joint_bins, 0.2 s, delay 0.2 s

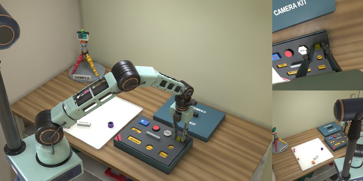R joints 26 54 17 76 -17 52 -19, 613 -157 87, 1 1 -100, 25 -97 -1, 32. Torso joints 396. Base. Camera -359 -1008 1307, 51 62 -59, 77 -64 -1

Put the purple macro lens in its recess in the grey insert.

120 113 129 151 130 121 141 87 128 128 128 128
